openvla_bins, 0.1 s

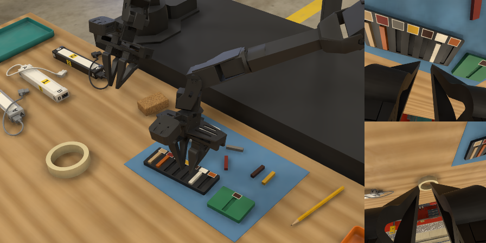R -160 -92 1197, -29 94 15, 79 33 -53, 20. L 8 95 1067, -10 89 45, 80 34 -50, 19. Camera 790, -7 -78 -63

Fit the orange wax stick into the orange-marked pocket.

128 128 128 128 128 128 77 119 125 135 127 129 128 74
